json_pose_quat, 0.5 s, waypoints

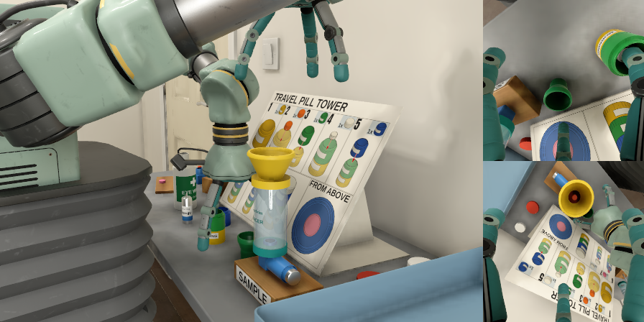R 401 -202 324, 0 0 -100, 0 100 0, 142, tips 0 -82 147, 71 41 147, -71 41 147. L 369 -79 56, 1 0 -100, 15 99 1, 142, tips 0 82 147, 70 -41 147, -71 -41 147. Base. Camera -51 -686 340, 57 79 -22, 81 -59 0
{"right": {"position": [0.401, -0.202, 0.324], "rotation": [0.001, 0.000, -1.000, 0.000], "gripper": 0.142, "thumb": [0.000, -0.082, 0.147], "index": [0.071, 0.041, 0.147], "middle": [-0.071, 0.041, 0.147]}, "left": {"position": [0.369, -0.079, 0.056], "rotation": [0.004, 0.075, 0.997, 0.002], "gripper": 0.142, "thumb": [0.000, 0.082, 0.147], "index": [0.070, -0.041, 0.147], "middle": [-0.071, -0.041, 0.147]}, "base": [0.000, 0.000, 0.000]}

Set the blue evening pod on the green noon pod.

{"right": {"position": [0.402, -0.202, 0.324], "rotation": [0.000, 0.000, -1.000, 0.000]}, "left": {"position": [0.369, -0.079, 0.090], "index": [0.070, -0.040, 0.147]}}
